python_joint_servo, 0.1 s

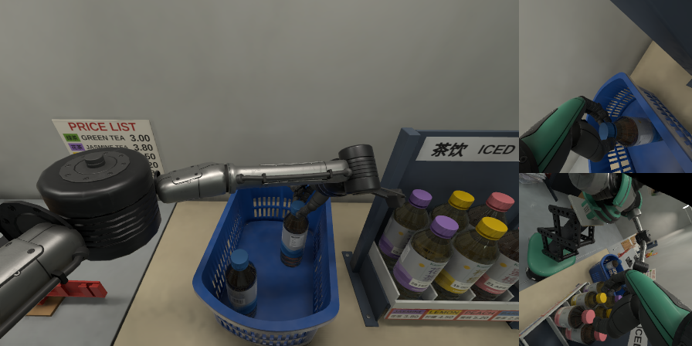R joints 67 92 -37 83 131 -112 -103, 361 -479 396, 24 8 -97, -29 96 1, 46, tips 15 16 124, 23 77 125, 6 77 125, -10 40 66, -22 39 60. L joints 94 -6 -94 72 46 -94 64, 544 -94 211, 4 41 -91, -99 10 0, 24, tips 16 -28 124, 23 -67 125, 7 -67 125, -10 -40 62, -21 -39 56. Torso joints 243. Base. Head 0 28. Camera 148 0 592, 82 0 -58, 0 -100 0
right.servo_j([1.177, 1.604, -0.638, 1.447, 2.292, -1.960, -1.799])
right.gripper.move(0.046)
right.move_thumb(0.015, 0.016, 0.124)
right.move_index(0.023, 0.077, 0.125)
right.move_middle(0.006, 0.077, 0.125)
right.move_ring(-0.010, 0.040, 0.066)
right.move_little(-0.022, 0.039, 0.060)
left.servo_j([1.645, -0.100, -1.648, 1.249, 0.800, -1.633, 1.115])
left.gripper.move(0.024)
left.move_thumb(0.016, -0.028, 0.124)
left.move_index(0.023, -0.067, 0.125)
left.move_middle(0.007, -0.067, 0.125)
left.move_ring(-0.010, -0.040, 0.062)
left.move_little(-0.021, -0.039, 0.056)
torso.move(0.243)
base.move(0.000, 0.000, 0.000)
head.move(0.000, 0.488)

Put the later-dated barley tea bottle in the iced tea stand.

right.move_little(-0.021, 0.039, 0.060)
left.servo_j([1.649, -0.100, -1.644, 1.249, 0.803, -1.636, 1.111])
left.gripper.move(0.009)
left.move_thumb(0.020, -0.066, 0.106)
left.move_index(0.021, -0.045, 0.117)
left.move_middle(0.006, -0.046, 0.115)
left.move_ring(-0.010, -0.040, 0.059)
left.move_little(-0.021, -0.039, 0.054)
